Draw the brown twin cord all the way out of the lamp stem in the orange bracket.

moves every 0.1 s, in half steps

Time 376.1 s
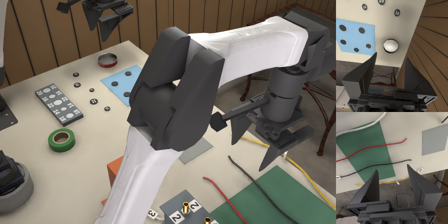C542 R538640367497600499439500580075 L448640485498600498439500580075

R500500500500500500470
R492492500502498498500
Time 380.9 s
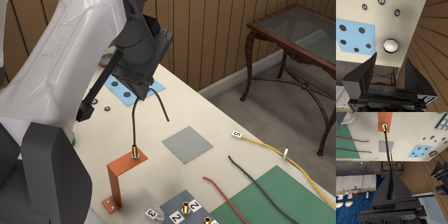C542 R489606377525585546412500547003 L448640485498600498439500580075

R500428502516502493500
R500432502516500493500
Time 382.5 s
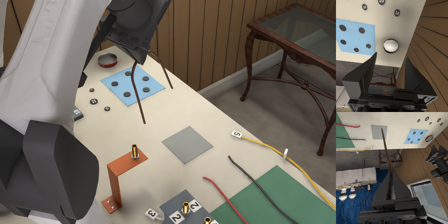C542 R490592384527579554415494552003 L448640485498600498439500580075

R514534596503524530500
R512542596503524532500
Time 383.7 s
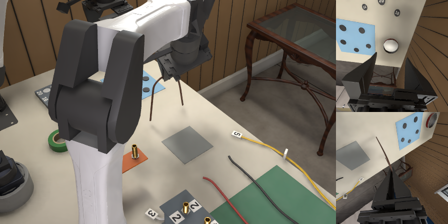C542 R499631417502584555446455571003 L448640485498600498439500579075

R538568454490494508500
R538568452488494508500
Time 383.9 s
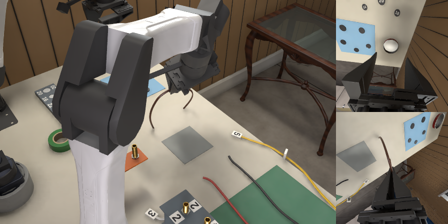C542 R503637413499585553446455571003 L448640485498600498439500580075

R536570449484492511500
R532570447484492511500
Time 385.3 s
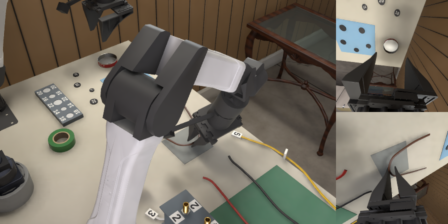C542 R513663398485592535444462574024 L448640485498600498439500580075

hold
R502502500
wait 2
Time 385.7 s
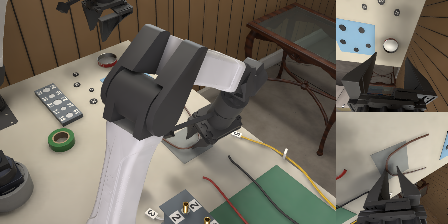C542 R513663398485592535444463574025 L448640485498600498439500580075

R504482496500500500540
R506458492500500500540
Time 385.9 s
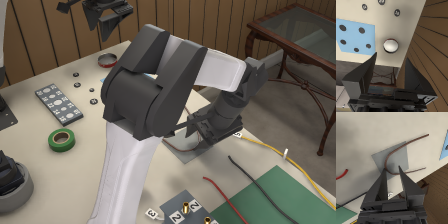C542 R513662397484592535444463574044 L448640485498600498439500580075

R508428490500500500540
R510406490502500500520
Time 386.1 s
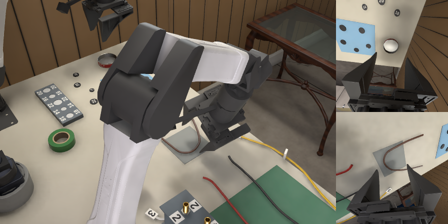C542 R514655396484593534444463574075 L448640485498600498439500580075

R510396488
R507400486
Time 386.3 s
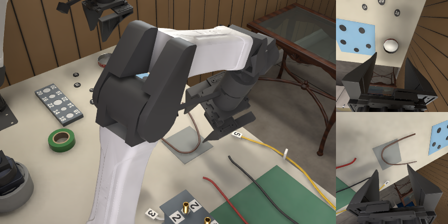C542 R515645395484592535444463574075 L448640485498600498439500580075

R505418486
R504440490
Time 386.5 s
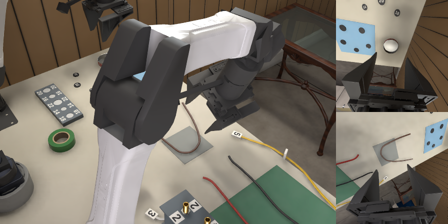C542 R515638393484592535444463574075 L448640485498600498439500580075

R502466494
R500482498
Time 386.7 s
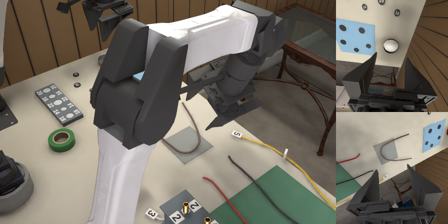C542 R515636393484593534444463574075 L448640485498600498439500580075

hold
hold
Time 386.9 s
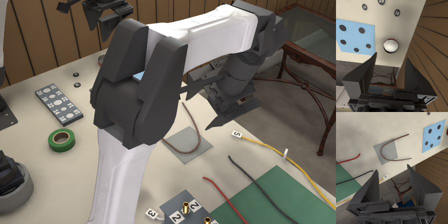C542 R515635393484593534444463574075 L448640485498600498439500580075

hold
hold
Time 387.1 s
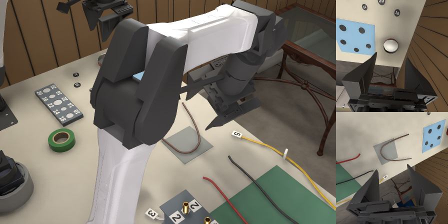C542 R515636393484593534444463574075 L448640485498600498439500580075

hold
hold
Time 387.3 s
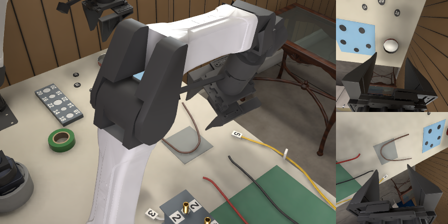C542 R515636393484593534444463574075 L448640485498600498439500580075

hold
hold
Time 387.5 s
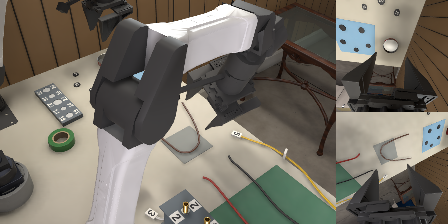C542 R515636393484593534444463574075 L448640485498600498439500580075

done
